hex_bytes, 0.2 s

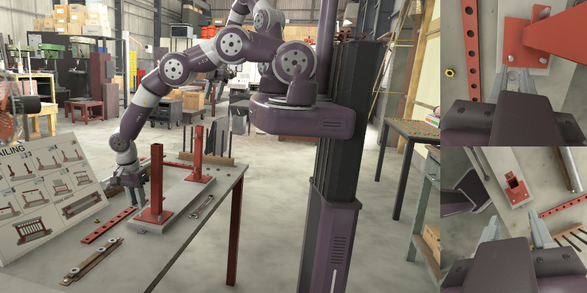R -28 134 1445, -19 94 -28, -83 0 56, 50. L -243 443 970, 16 97 18, 92 -8 -38, 23. Base. Camera 527, 1 24 97, 100 -5 0

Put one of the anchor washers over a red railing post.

8008008008008008007698C57E784B7F886CA99FFF800800800
